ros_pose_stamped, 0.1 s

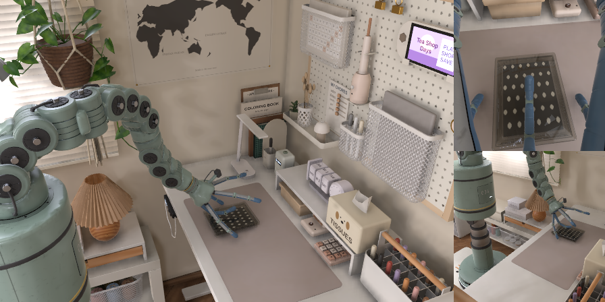R 656 176 46, 71 -8 -70, -63 -52 -58, 159, tips 0 -142 168, 133 -43 169, 59 81 192, 9 -12 175, -95 -31 192. Camera 216 -936 973, 31 82 -49, 93 -36 -2
pose: {position: {x: 0.6555, y: 0.1760, z: 0.0463}, orientation: {x: -0.797, y: 0.464, z: -0.355, w: 0.158}}
gripper: {position: 0.1590}
thumb: {thumb_x: 0.0000, thumb_y: -0.1421, thumb_z: 0.1680}
index: {index_x: 0.1335, index_y: -0.0434, index_z: 0.1690}
middle: {middle_x: 0.0588, middle_y: 0.0810, middle_z: 0.1916}
ring: {ring_x: 0.0088, ring_y: -0.0120, ring_z: 0.1754}
little: {little_x: -0.0952, little_y: -0.0309, little_z: 0.1915}

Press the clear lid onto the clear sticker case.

pose: {position: {x: 0.6520, y: 0.1765, z: 0.0663}, orientation: {x: -0.796, y: 0.464, z: -0.355, w: 0.158}}
gripper: {position: 0.1612}
thumb: {thumb_x: 0.0000, thumb_y: -0.1471, thumb_z: 0.1640}
index: {index_x: 0.1338, index_y: -0.0430, index_z: 0.1689}
middle: {middle_x: 0.0589, middle_y: 0.0815, middle_z: 0.1915}
ring: {ring_x: 0.0088, ring_y: -0.0120, ring_z: 0.1753}
little: {little_x: -0.0949, little_y: -0.0306, little_z: 0.1916}
